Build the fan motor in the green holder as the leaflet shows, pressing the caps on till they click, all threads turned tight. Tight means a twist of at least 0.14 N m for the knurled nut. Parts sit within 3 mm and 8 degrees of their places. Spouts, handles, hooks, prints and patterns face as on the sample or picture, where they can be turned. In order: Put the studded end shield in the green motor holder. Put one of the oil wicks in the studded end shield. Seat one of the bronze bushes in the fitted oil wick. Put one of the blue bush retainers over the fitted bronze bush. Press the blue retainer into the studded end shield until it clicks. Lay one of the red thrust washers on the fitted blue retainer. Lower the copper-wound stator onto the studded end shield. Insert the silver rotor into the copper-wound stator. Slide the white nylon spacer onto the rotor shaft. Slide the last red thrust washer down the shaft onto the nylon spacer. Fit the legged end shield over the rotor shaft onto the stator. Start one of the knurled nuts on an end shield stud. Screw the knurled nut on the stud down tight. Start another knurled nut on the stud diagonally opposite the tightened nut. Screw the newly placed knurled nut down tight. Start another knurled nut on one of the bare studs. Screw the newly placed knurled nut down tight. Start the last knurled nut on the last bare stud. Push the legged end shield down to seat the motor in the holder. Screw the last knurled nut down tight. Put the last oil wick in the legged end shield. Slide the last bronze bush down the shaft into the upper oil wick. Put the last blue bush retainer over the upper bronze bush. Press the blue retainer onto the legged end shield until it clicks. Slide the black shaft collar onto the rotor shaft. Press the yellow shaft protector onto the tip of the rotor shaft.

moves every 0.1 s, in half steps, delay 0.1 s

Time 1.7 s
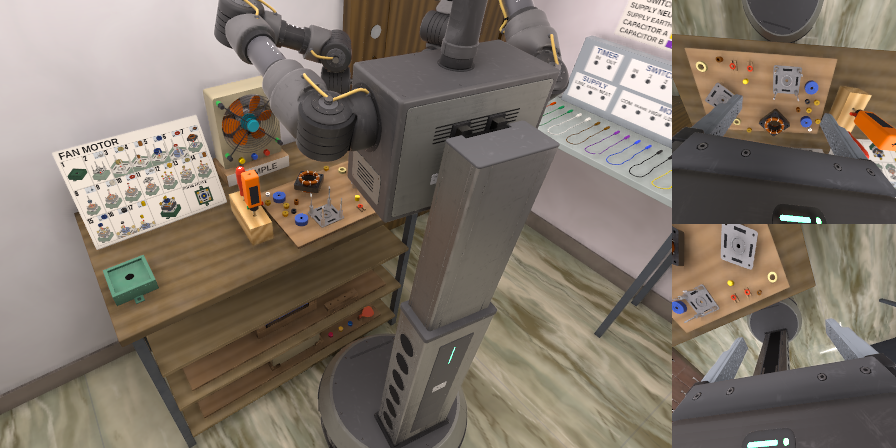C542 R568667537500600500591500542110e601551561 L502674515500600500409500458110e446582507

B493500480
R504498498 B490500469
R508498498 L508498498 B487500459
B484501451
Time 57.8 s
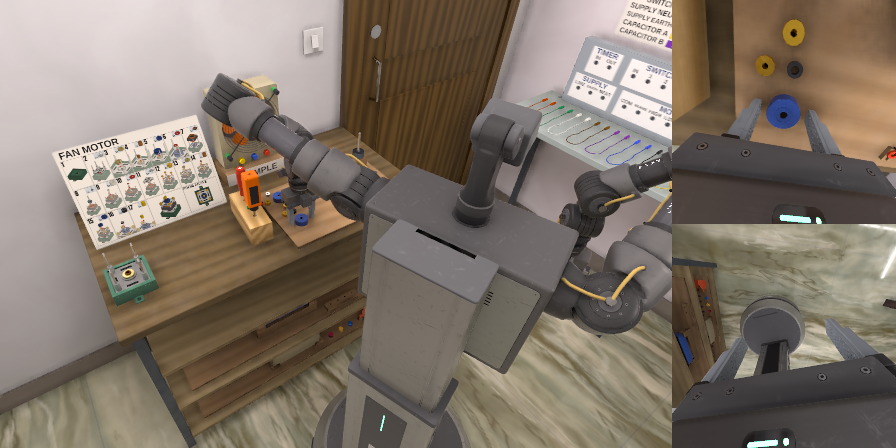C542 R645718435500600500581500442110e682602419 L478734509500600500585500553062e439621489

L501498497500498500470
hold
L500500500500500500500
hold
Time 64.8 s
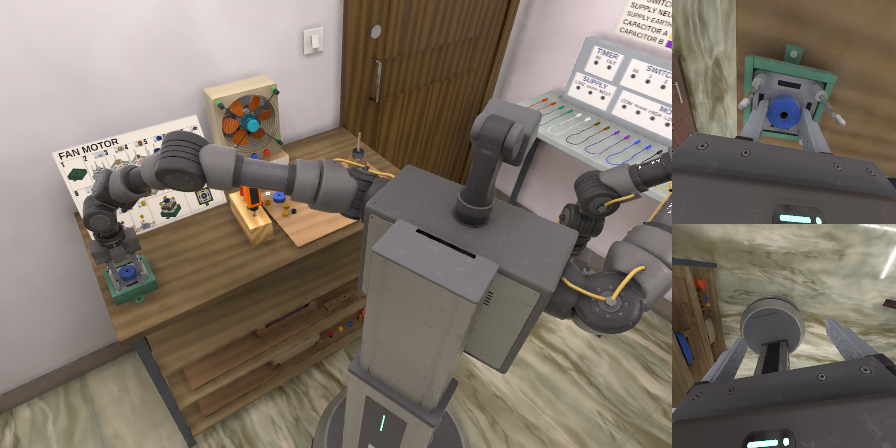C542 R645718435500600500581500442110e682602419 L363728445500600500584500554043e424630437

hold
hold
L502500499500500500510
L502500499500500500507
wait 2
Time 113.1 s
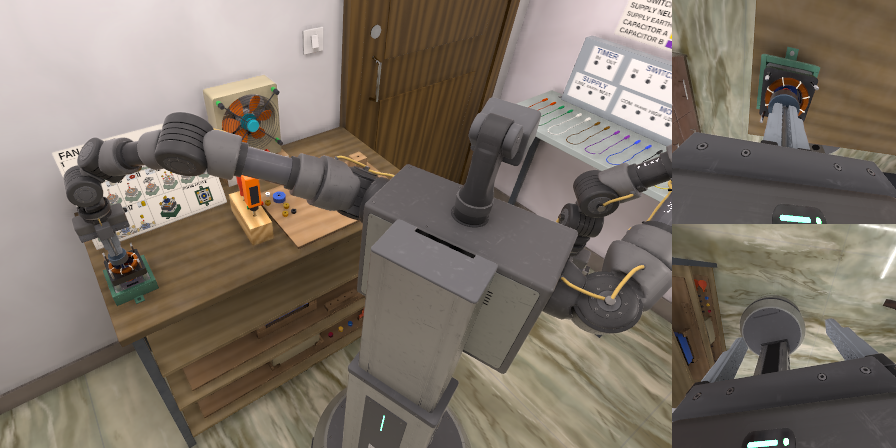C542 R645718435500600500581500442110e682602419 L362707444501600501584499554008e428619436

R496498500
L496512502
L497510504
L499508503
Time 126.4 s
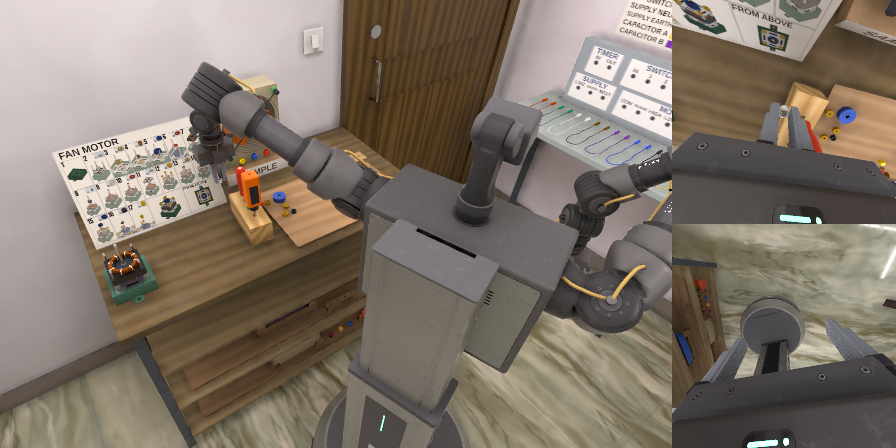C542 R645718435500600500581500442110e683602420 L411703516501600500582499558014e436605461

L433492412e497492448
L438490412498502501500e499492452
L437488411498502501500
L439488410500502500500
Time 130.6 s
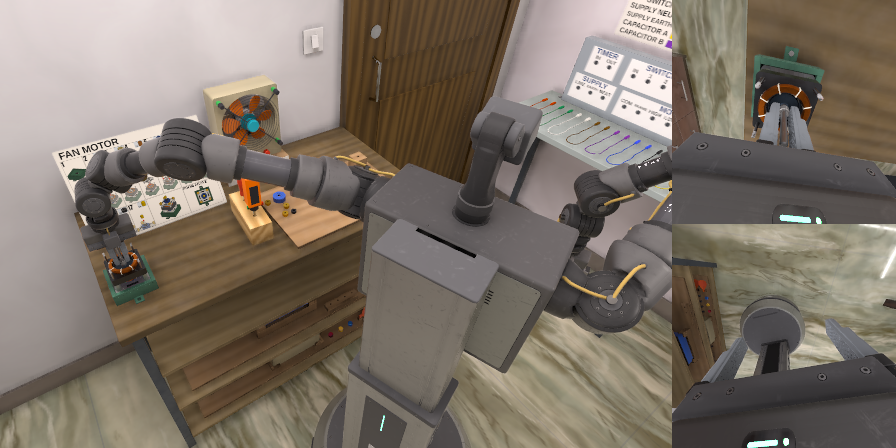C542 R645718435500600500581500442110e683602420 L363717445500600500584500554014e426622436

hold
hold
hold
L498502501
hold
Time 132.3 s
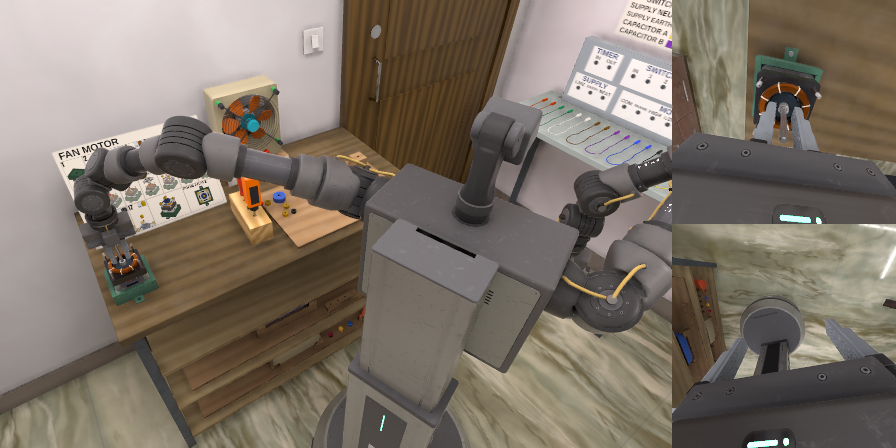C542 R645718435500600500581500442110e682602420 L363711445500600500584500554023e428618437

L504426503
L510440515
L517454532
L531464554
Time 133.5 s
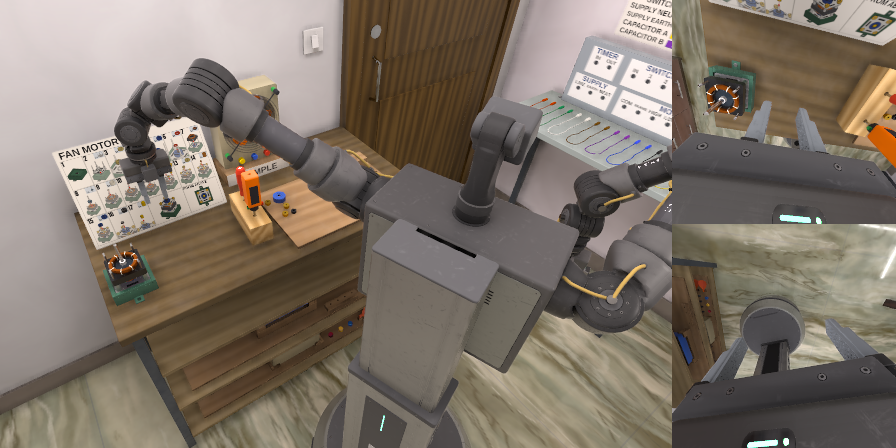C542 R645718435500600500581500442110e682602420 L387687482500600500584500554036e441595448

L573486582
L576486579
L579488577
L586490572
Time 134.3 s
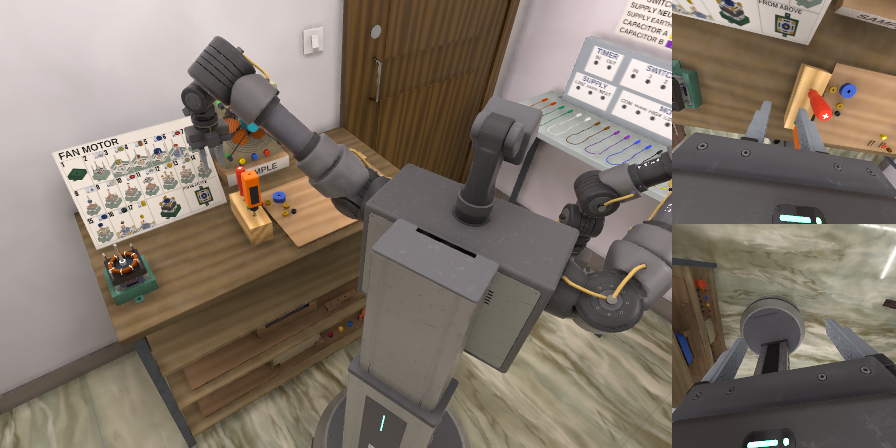C542 R645718435500600500581500442110e682602420 L421683512499600500584501554036e448589457

L607504533e481520502
L607510524e469534504
L609514518e466544512
L608520512e474540524
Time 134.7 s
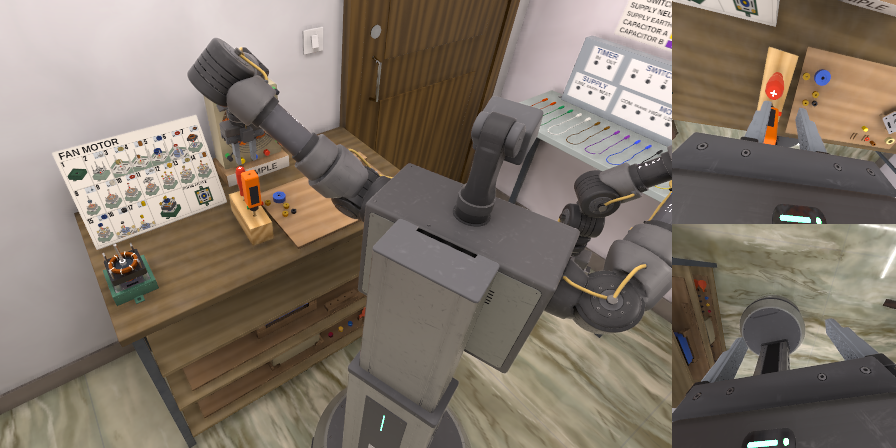C542 R645718435500600500581500442110e683602420 L440684518499600500584501554036e444592458

L609524510
L608528508
L610532507
L605536507
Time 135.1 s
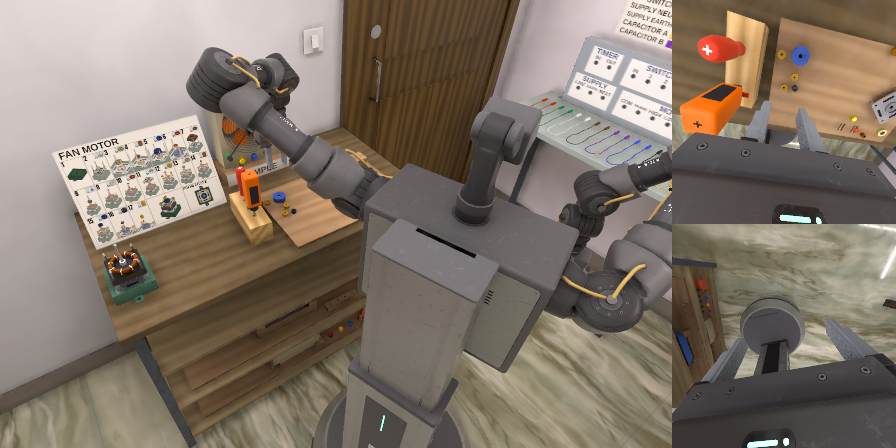C542 R645718435500600500581500442110e682602420 L466689520499600500585501553036e442599469

L604540508
L605542509
L604544512
L602546513
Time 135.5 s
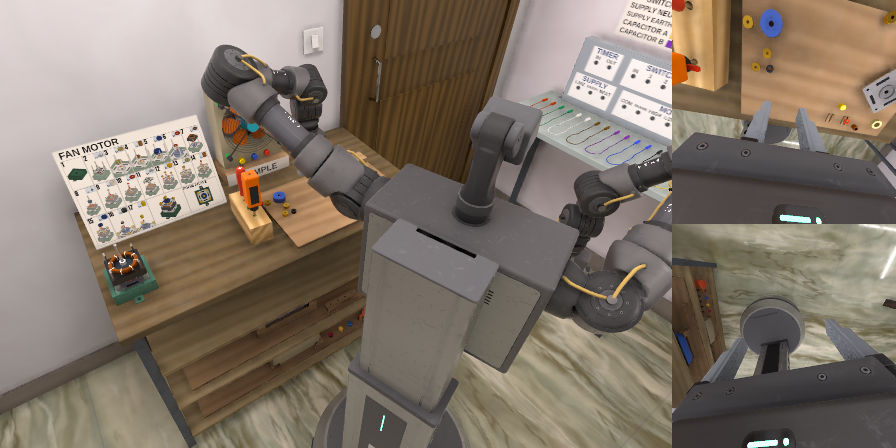C542 R645718435500600500581500442110e682602420 L487698522499600500585501553036e447604487

L599548517e559518598
L598550519
L596550520
L595550523
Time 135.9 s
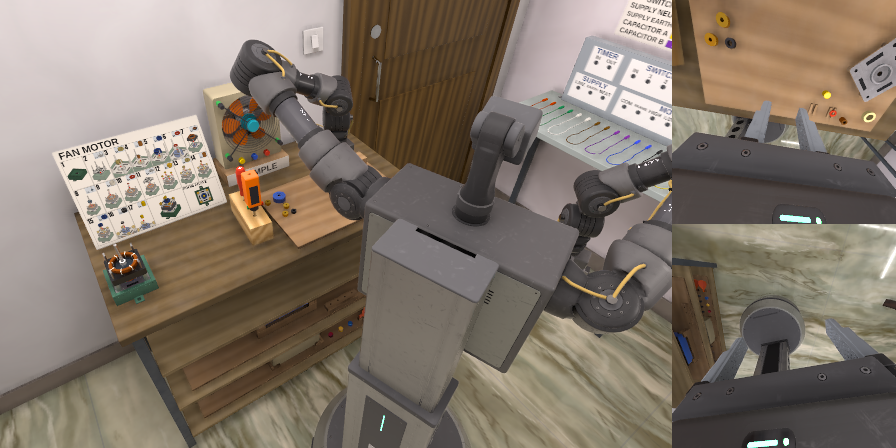C542 R645718435500600500581500442110e682602420 L508708525499600500585501553036e462607507

L595552527
L589554528
L582552527
L566544526
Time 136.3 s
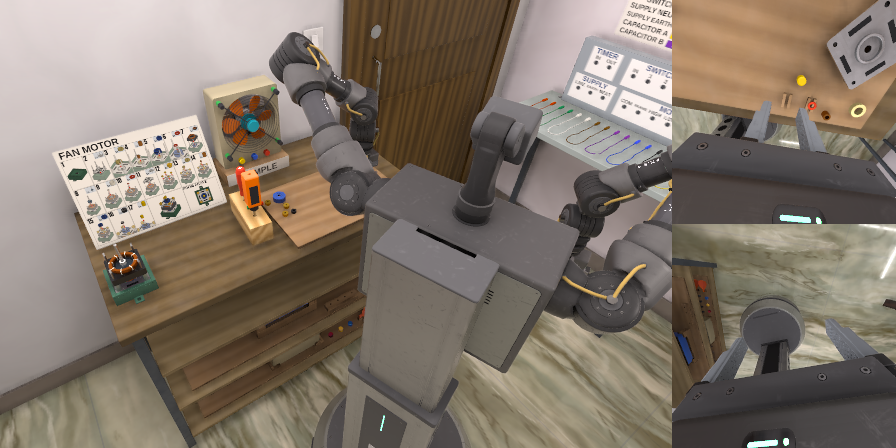C542 R645718435500600500581500442110e682602420 L525717530499600500584501554036e479608519

L551534522
L532524516
L520516508
L507508505
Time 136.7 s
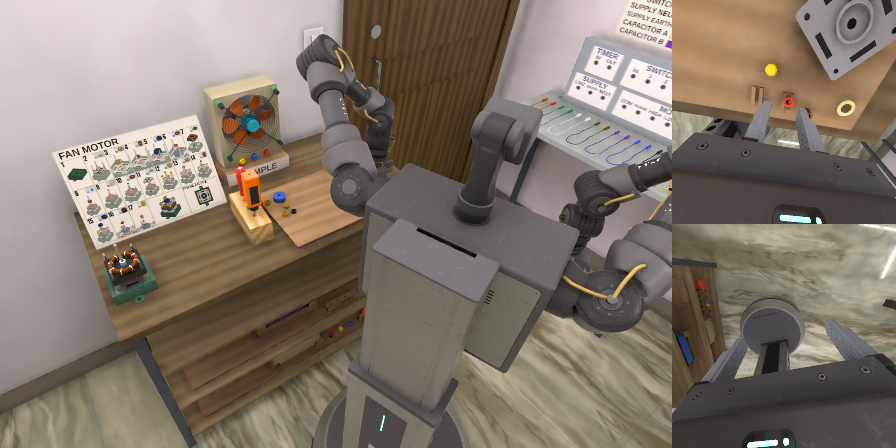C542 R645718435500600500581500442110e682602420 L536725534499600500585501553036e493611527

L502504504
hold
hold
hold
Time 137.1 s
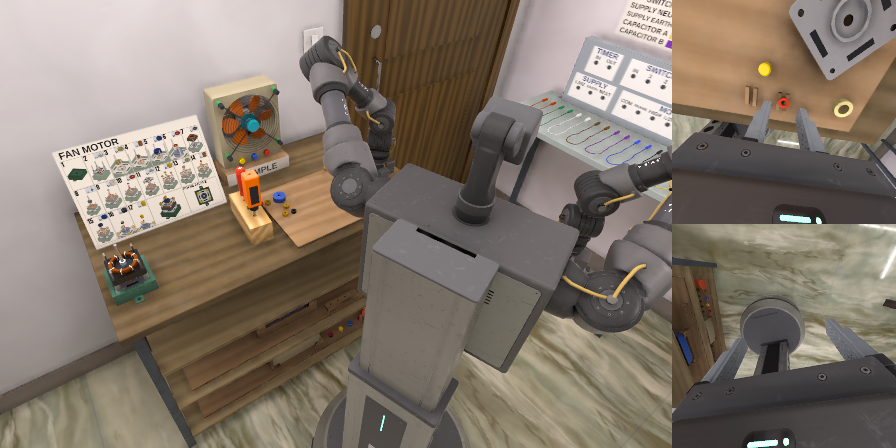C542 R645718435500600500581500442110e683602420 L537727535500600500585500553036e495612527

L500508500
L500520500
L500526500
L501528502
L501522502
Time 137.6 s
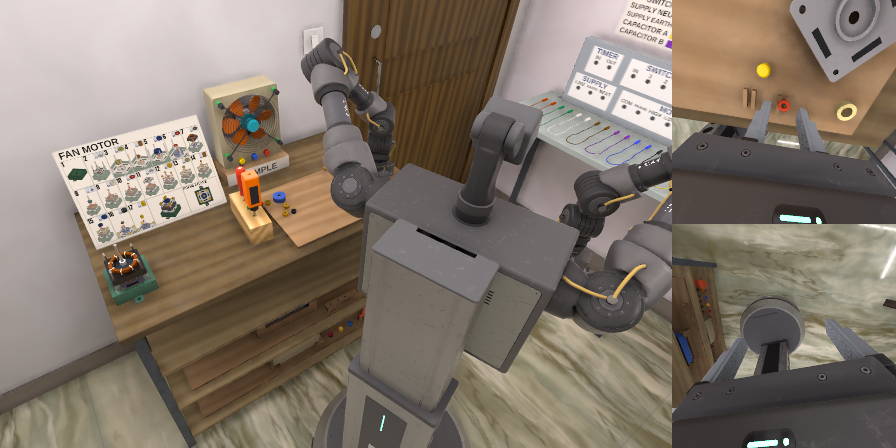C542 R645718435500600500581500442110e683602420 L537730535500600500585500553036e496614529

L500516500
hold
L499502498
hold
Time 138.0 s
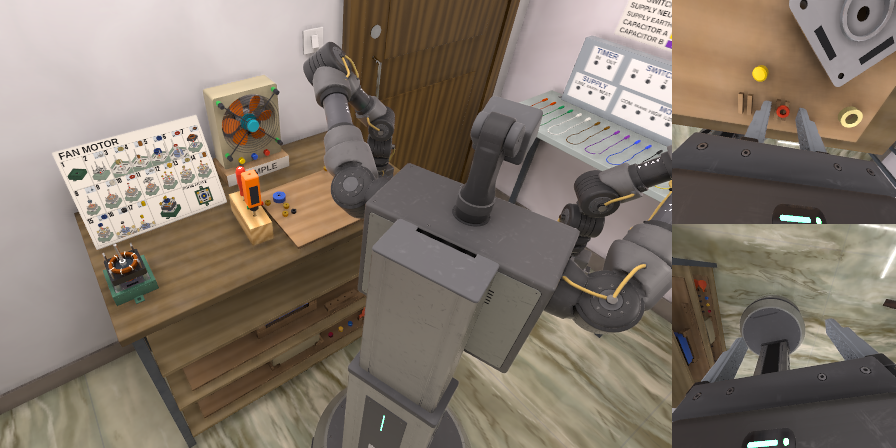C542 R645718435500600500581500442110e683602420 L537733535500600500585500553036e497617530

L500500500499500498474
L500500500
L500500500500500500500
hold
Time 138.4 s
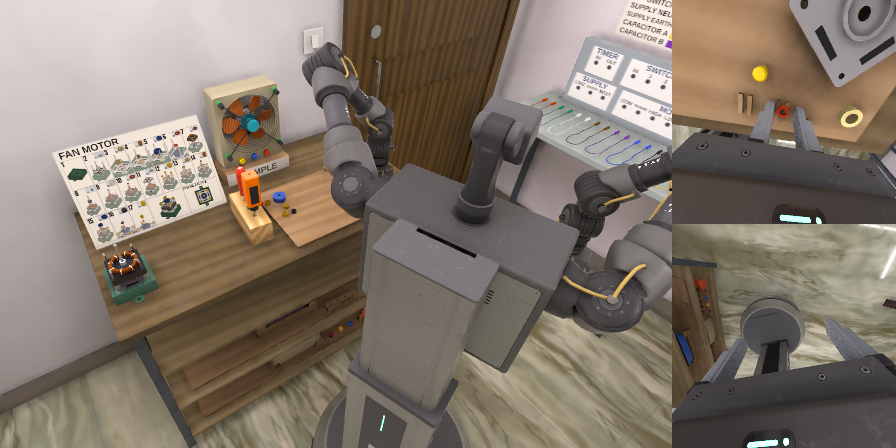C542 R645718435500600500581500442110e683602420 L537734535500600500585500553021e496617530

hold
hold
L499500498500500500493
hold
hold
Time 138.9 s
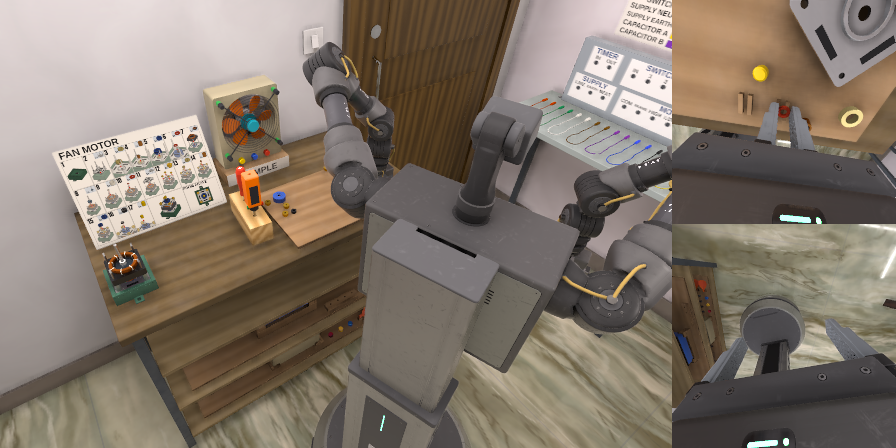C542 R645718435500600500581500442110e683602420 L537734535500600500585500553017e496617530

hold
L497490499
L489478496
L472460487
L452448479
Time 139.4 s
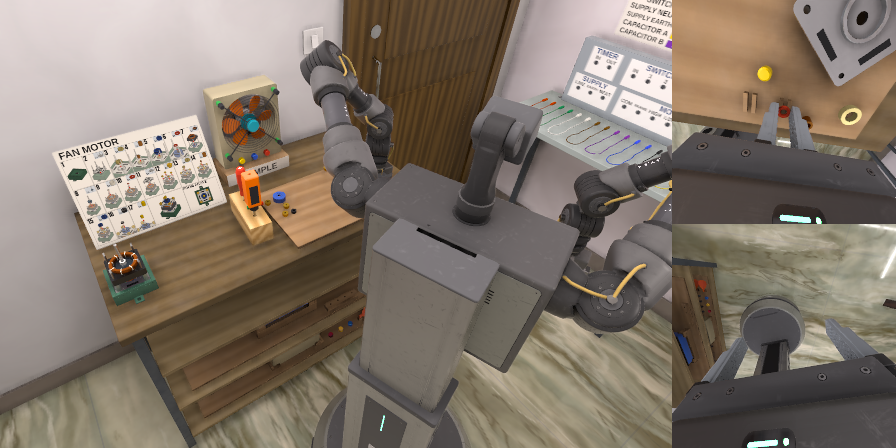C542 R645718435500600500581500442110e683602420 L534729534500600500585500553017e492614528

L431438471
L418434468
L412434469
L409434473
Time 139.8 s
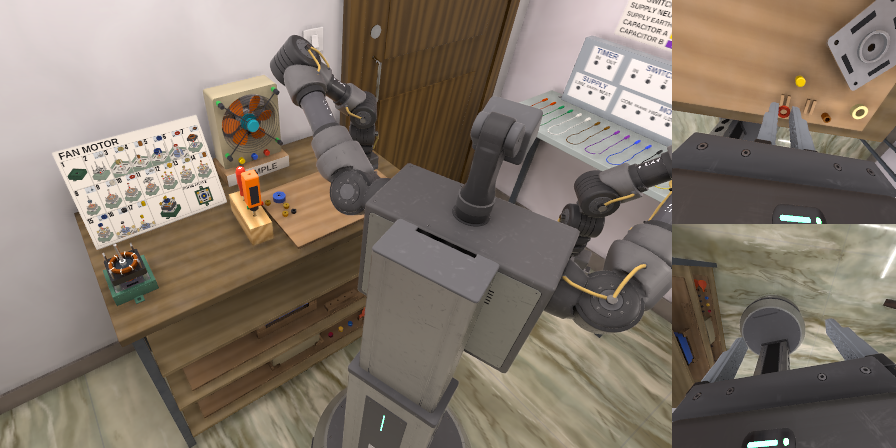C542 R645718435500600500581500442110e683602420 L521718529501600500585499553017e477610519

L408436475
L405438477e406494406
L401442479e421488401
L397444481e436480395
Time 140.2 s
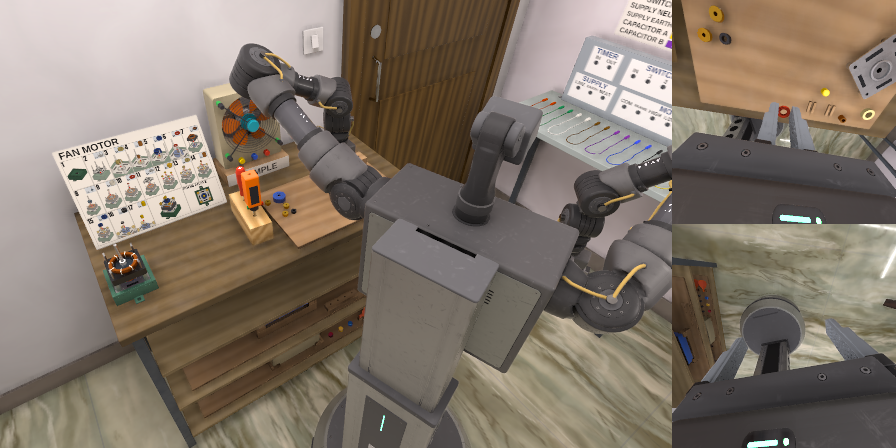C542 R645718435500600500581500442110e683602420 L502705524501600500585499553017e454609501

L397446485
L395446489
L393452490
L391456490
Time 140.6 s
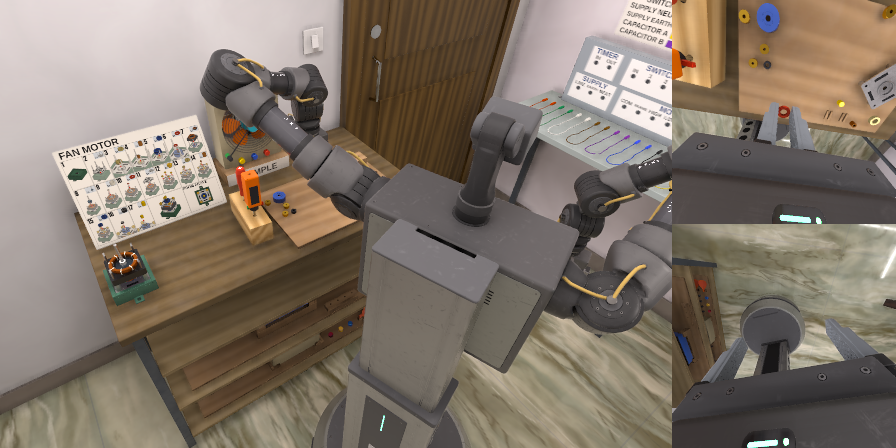C542 R645718435500600500581500442110e683602420 L481694521501600500585499553017e442604479

L390462493
L388464494
L387470492
L387476490
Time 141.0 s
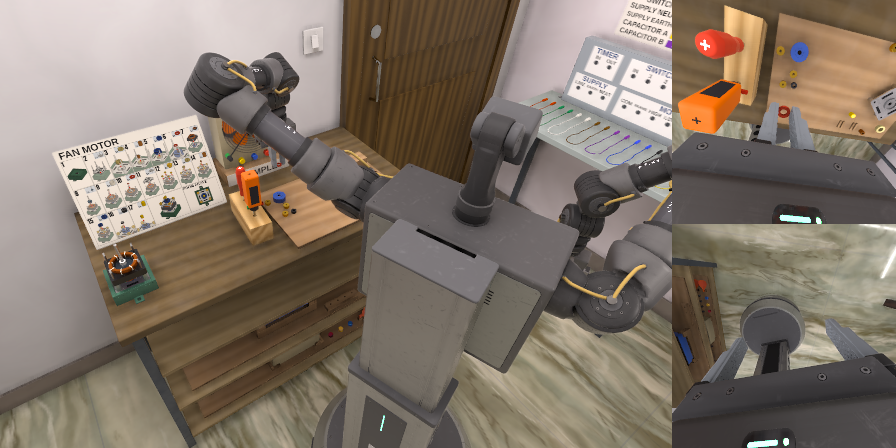C542 R645718435500600500581500442110e683602420 L458686519501600500585499553017e439600463

L387484486
L387490481
L388496474
L389500467
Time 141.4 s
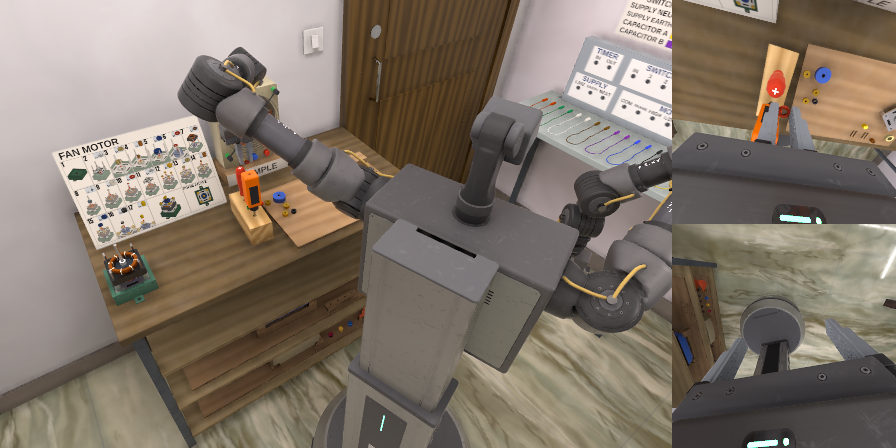C542 R645718435500600500581500442110e683602420 L432683515501600500585499553017e439599455

L392504456
L398508449
L402512441
L406512434
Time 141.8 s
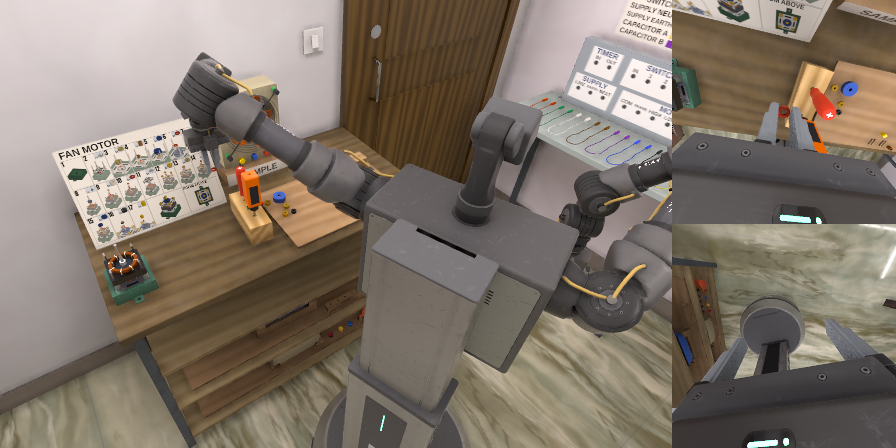C542 R645718435500600500581500442110e683602420 L410685505501600500585499553017e438600450

L412512427
L418512422
L422512418
L426510416
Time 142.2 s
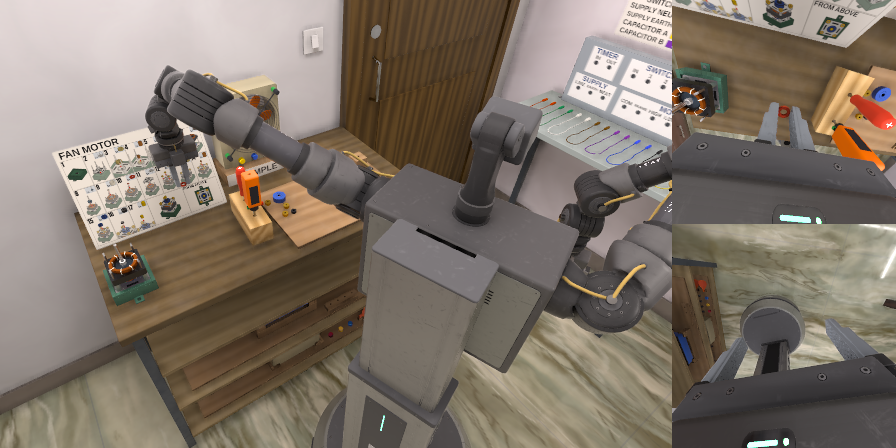C542 R645718435500600500581500442110e683602420 L393688489501600500585499553017e436602445

L428508410
L431508409
L434508405
L437508406
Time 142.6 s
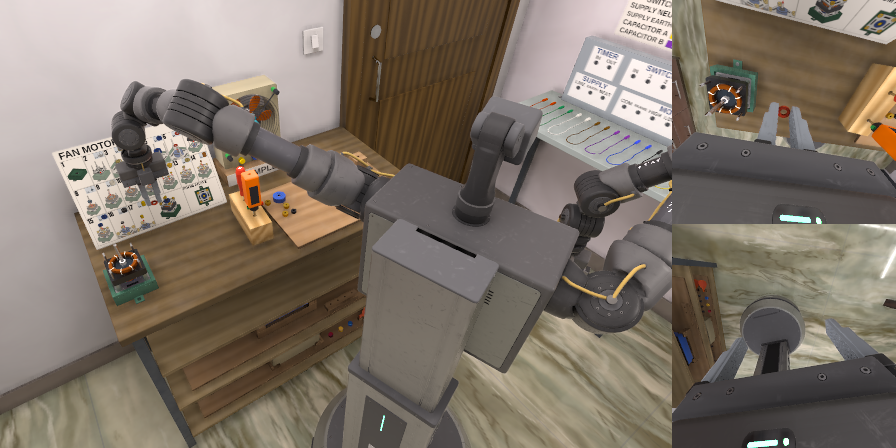C542 R645718435500600500581500442110e683602420 L380689472501600500584499554017e435604441

L440508409
L444508412
L454506422
L465506437499500503500
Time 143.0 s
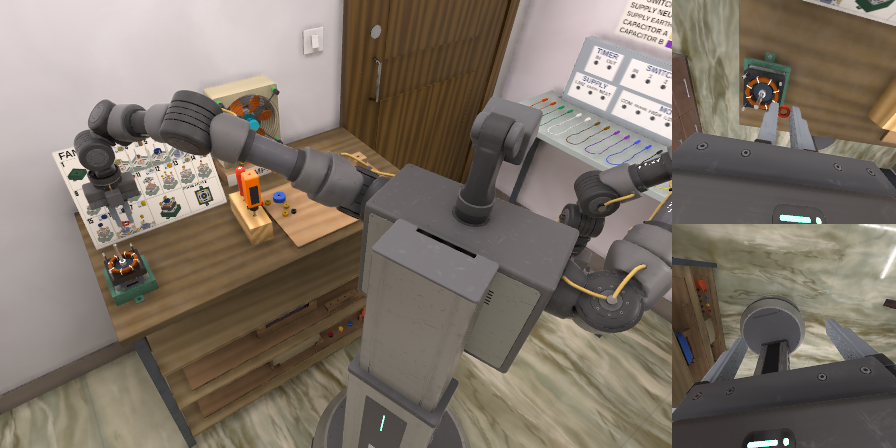C542 R645718435500600500581500442110e683602420 L368691454501600500584499554017e432609439

L477508458
L485510474
L493510490
L498508496
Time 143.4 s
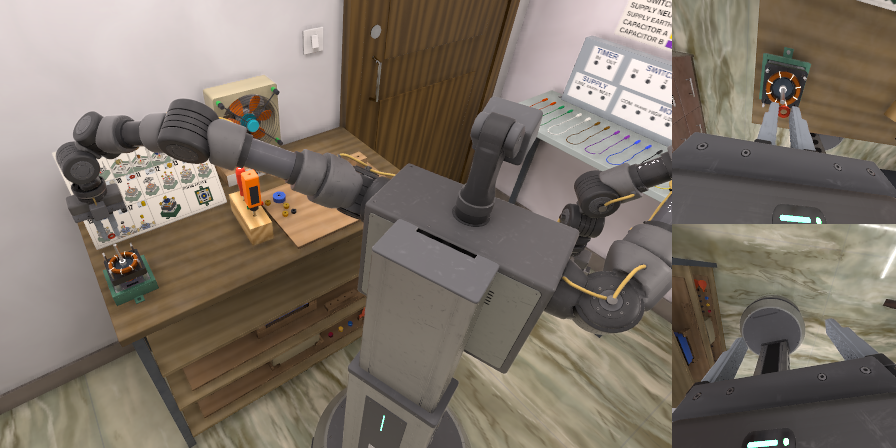C542 R645718435500600500581500442110e683602420 L363693445500600500584500553017e430613438

hold
hold
hold
hold
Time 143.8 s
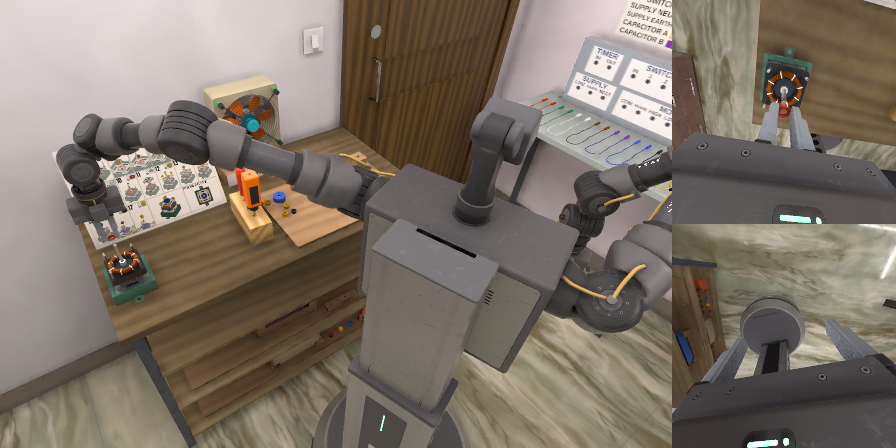C542 R645718435500600500581500442110e682602420 L363694445500600500584500554017e430613438

hold
L501510502
L501520502
L500526500
L497528499
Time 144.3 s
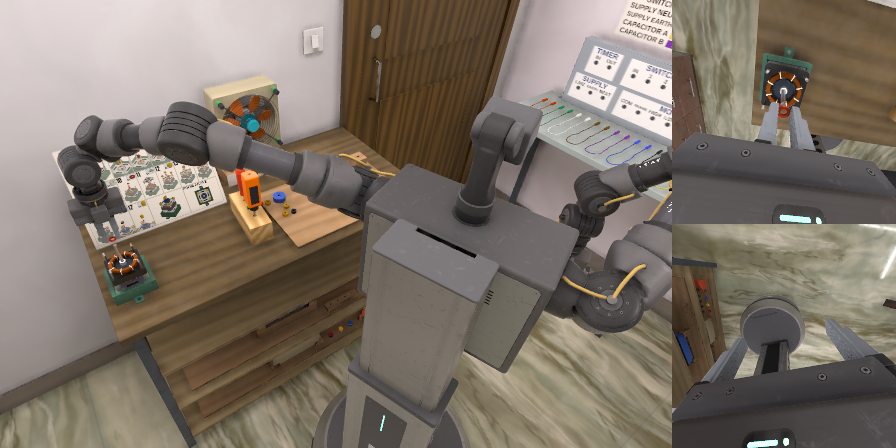C542 R645718435500600500581500442110e682602420 L363696446500600500584500553017e429615437

L500526500
L500524500
L500532500
L500544500
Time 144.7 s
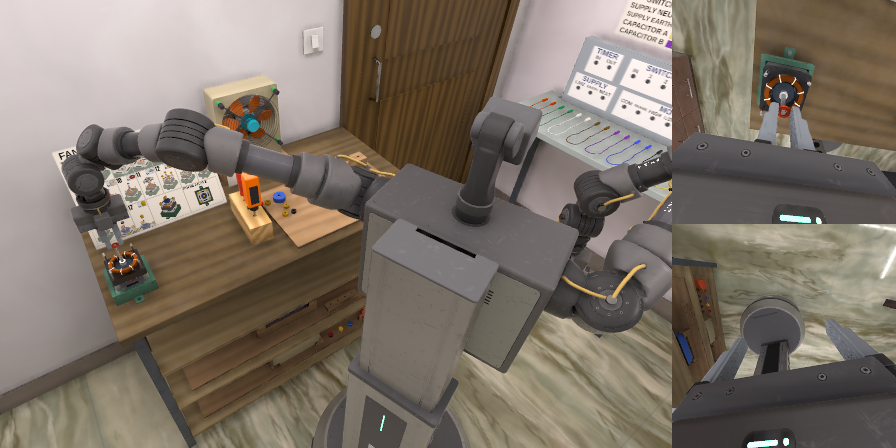C542 R645718435500600500581500442110e683602420 L363701445500600500584500553017e428617436

L500552500e488536488
L500550500
L500538500
L500524500
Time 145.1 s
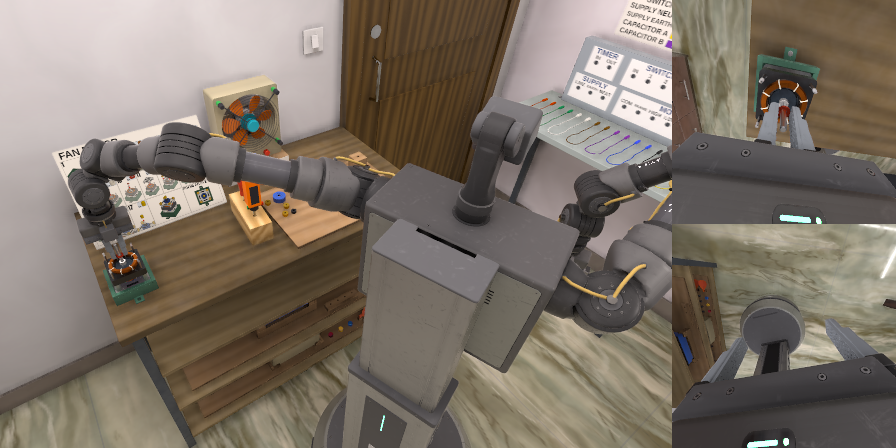C542 R645718435500600500581500442110e683602420 L363711445500600500584500554017e426624435

L502514499
L502508499
hold
hold
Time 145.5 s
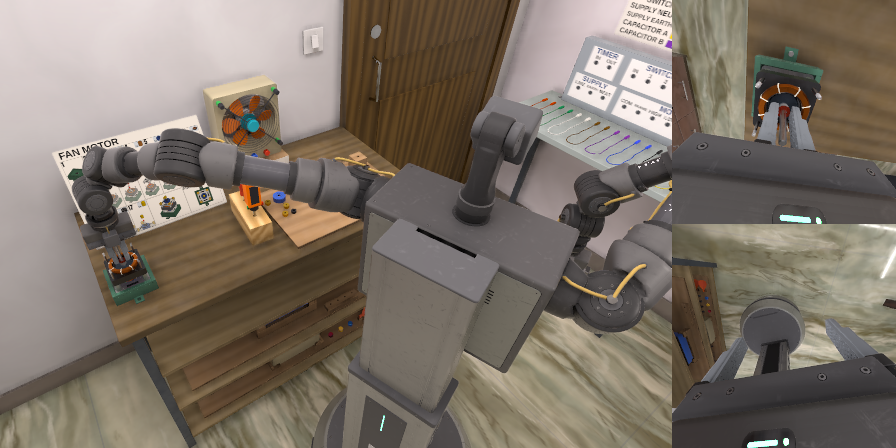C542 R645718435500600500581500442110e683602420 L363715445500600500585500553017e426626434

L500502500500500500510
L500502500500500500509
hold
hold
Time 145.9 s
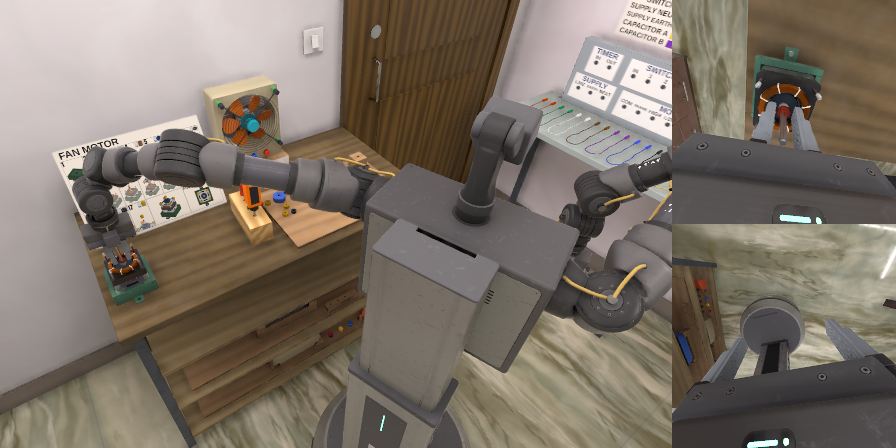C542 R645718435500600500581500442110e683602420 L363715445500600500585500553027e426626434

L500494500
L502484499
L502464499
L500444500
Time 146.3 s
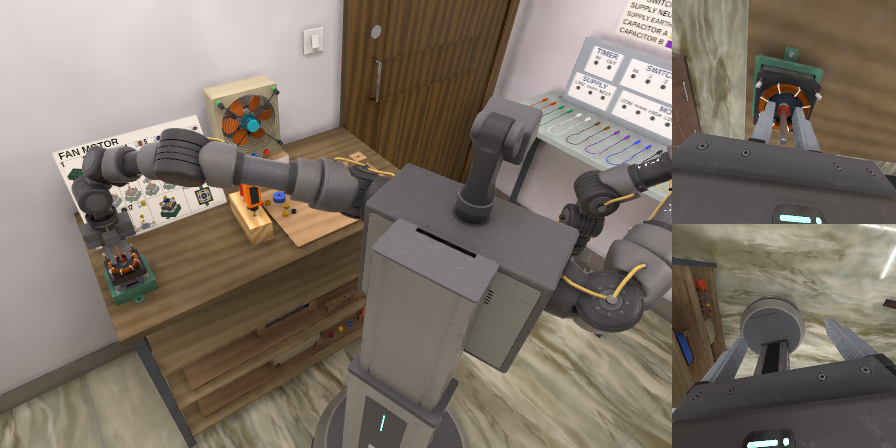C542 R645718435500600500581500442110e683602420 L363714446500600500585500553026e426625434

L501434502
L504438503
L509450514500502500540
L520466532501504497540
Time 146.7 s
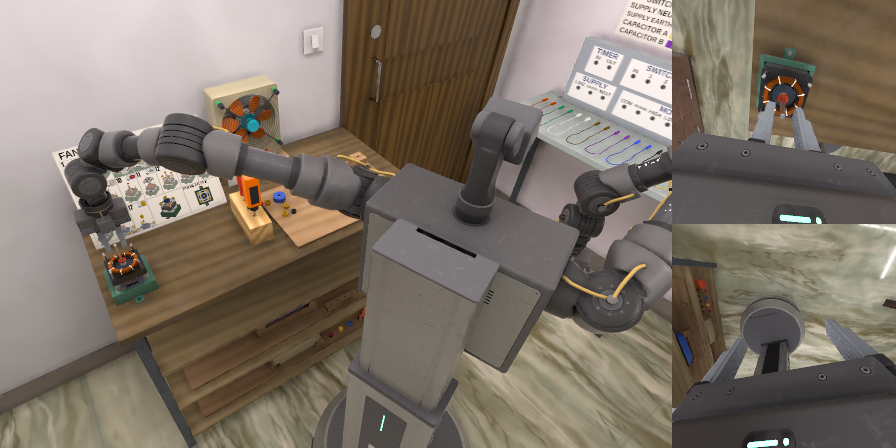C542 R645718435500600500581500442110e682602420 L363702446499600500584501554026e428618436

L535476554499506498540
L548478572500508500540
L556476584500510500540
L560474587502510499540
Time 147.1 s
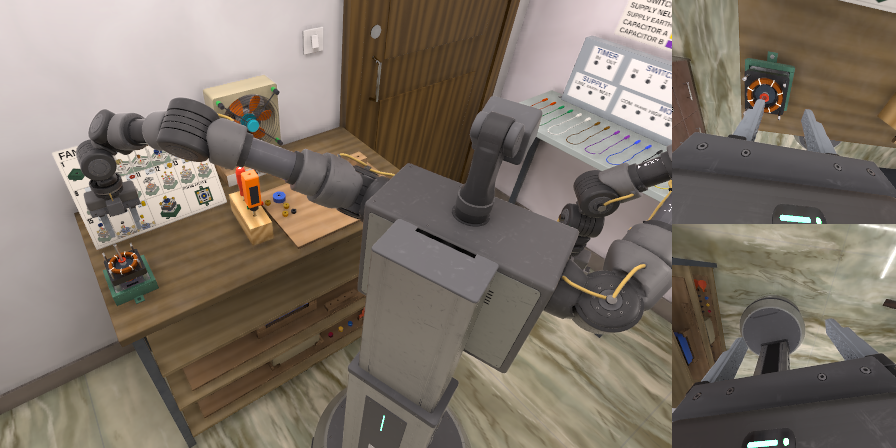C542 R645718435500600500581500442110e682602420 L370696456500600500587500550060e432610437

L561476590502510499534e513474514
L562478592500510500500e511478519
L561480590500510500500
L563480589501510497500
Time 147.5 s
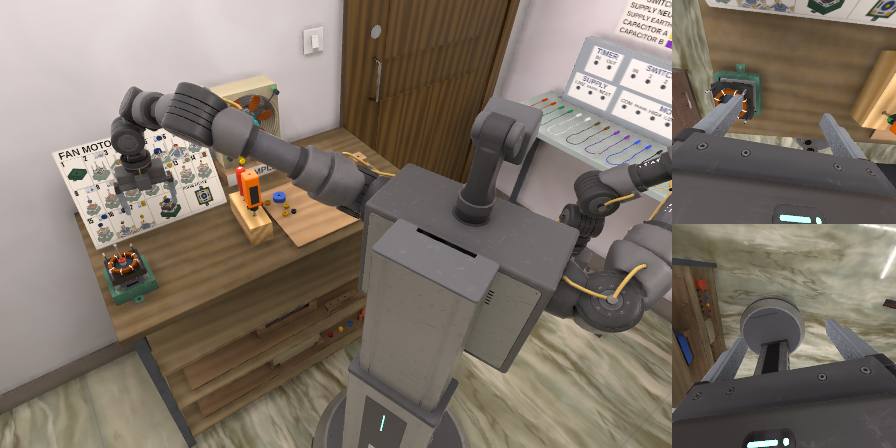C542 R645718435500600500581500442110e682602420 L384690477499600500591501543109e436603441

L567482588501510497500
L569482589502510499500
L570484586500510500500
L570484584500510500500
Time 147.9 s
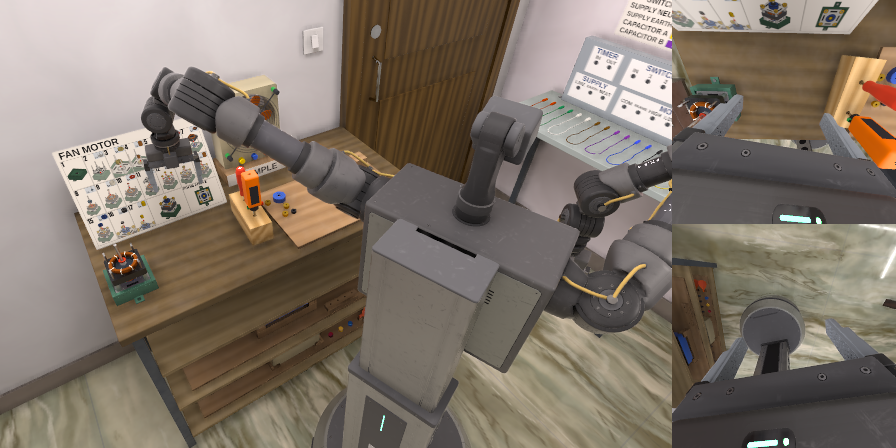C542 R645718435500600500581500442110e682602420 L396687493500600500593500537109e437600447

L573486582502510499500
L579490580502510499500
L581492576501510497500
L584496573499510498500
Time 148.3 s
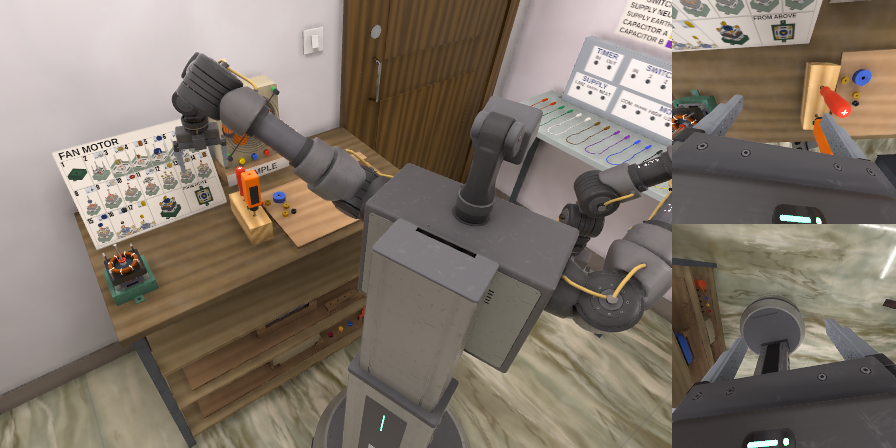C542 R645718435500600500581500442110e682602420 L412684510499600500595501530109e440597455

L589502568500510500500e505506542
L593506564502512499500e504510540
L594510557502510499500
L596516551499510498500
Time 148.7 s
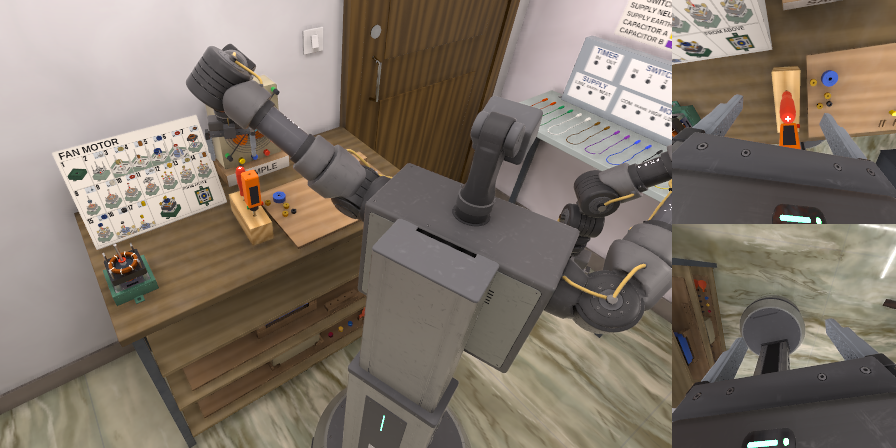C542 R645718435500600500581500442110e682602420 L430684525500600500597500523109e442597465

L599520548499510498500
L601526544502510499500
L600528541502510499500
L601530538502510499500
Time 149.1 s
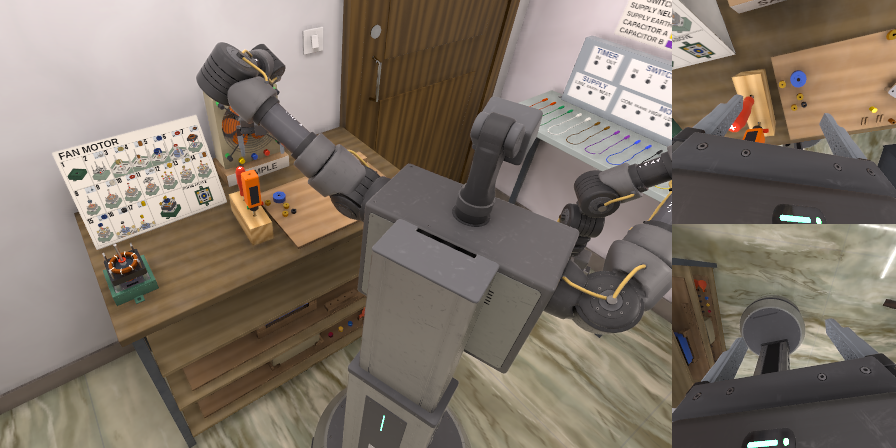C542 R645718435500600500581500442110e682602420 L453689536499600500599501515109e445600478

L600534536499510498500
L601536534499510498500
L601538534500510500500
L599538534502510499500
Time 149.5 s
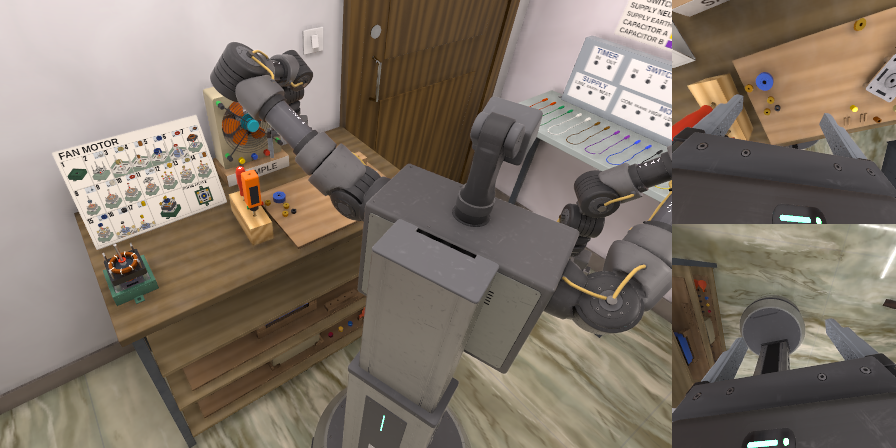C542 R645718435500600500581500442110e682602420 L471695542500600499600500508109e448604489

L598540533501510497500
L598540533501510497500
L596540534500510500500
L597542535500510500500
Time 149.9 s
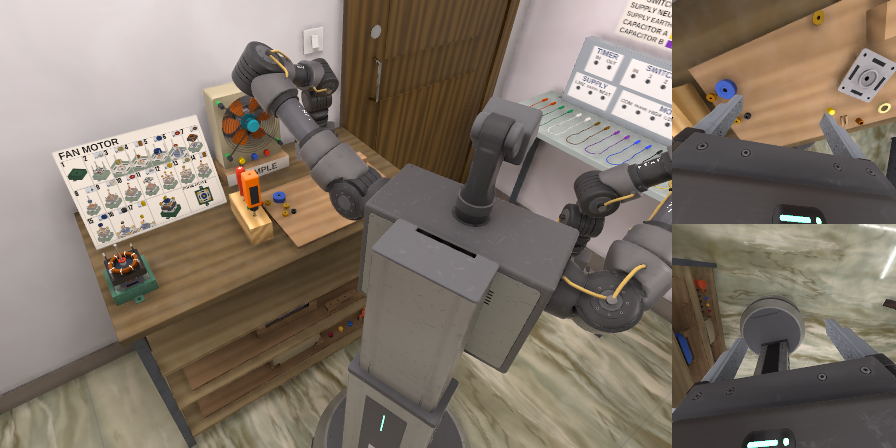C542 R645718435500600500581500442110e682602420 L494704550500600500600500500109e461609508

L597542535502510499500
L597542535502510499500
L593540535501510497500
L587540533501510497500
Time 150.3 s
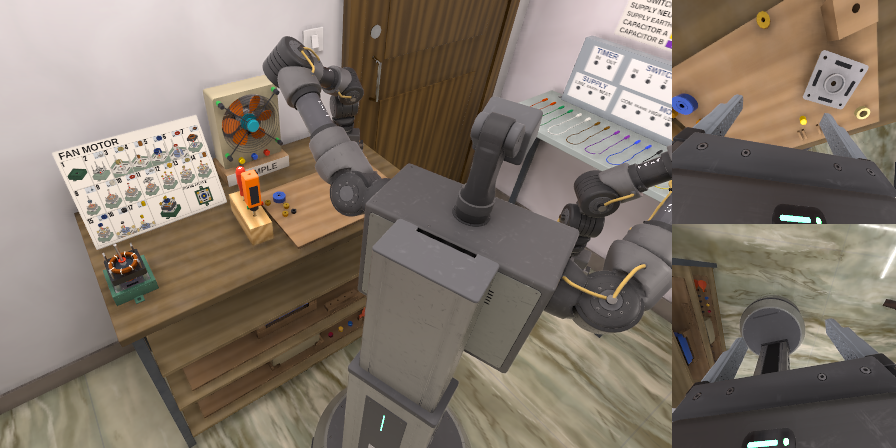C542 R645718435500600500581500442110e682602420 L512712556499600500600501494109e475610518

L573536531
L559530525502504499500
L540522518
L523514511
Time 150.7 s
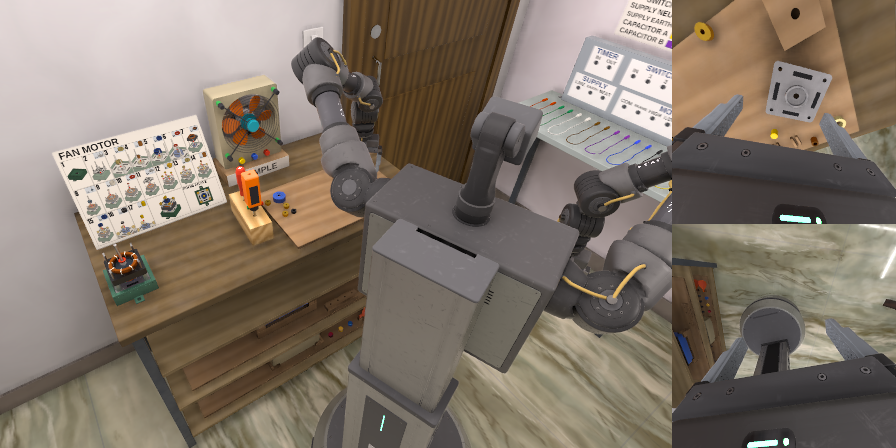C542 R645718435500600500581500442110e682602420 L529721563500600500599500489109e493614528

L512508507
hold
hold
hold
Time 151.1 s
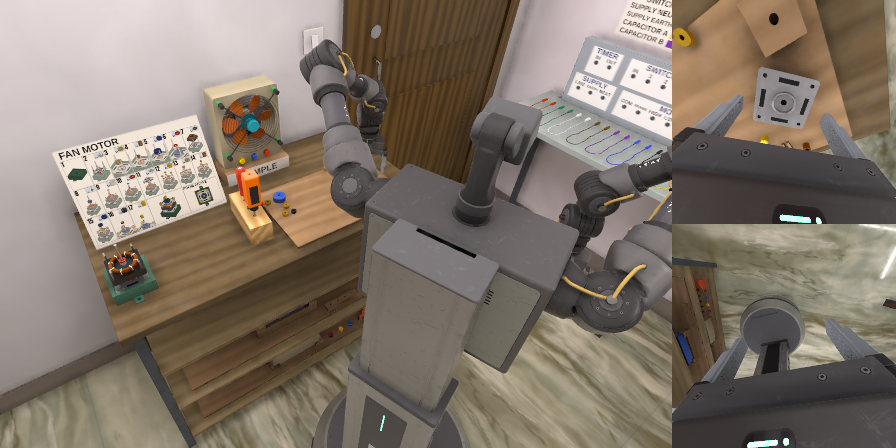C542 R645718435500600500581500442110e682602420 L531723564500600500599500489109e495615528

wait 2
L499508498
L499518498
L499530498
L500538500
